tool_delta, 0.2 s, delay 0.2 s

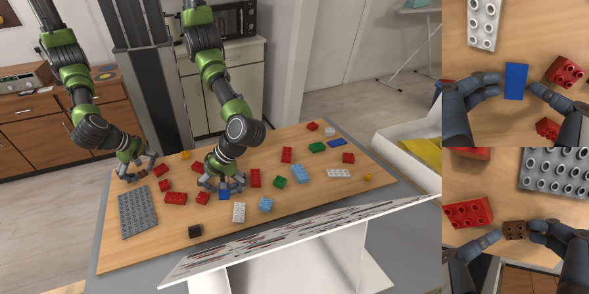R -321 537 516, 0 100 0, -77 0 -64, 40, tips 0 -29 129, 12 28 131, -12 28 131. L -38 537 422, 0 100 0, -100 0 -2, 40, tips 0 29 130, 12 -28 131, -12 -28 130. Camera 547, -6 64 76, 100 9 0

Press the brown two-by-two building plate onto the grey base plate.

R500500502500500500486t500507500i500492500m500492500 L500500500500500501485t500492500i500508500m500508500
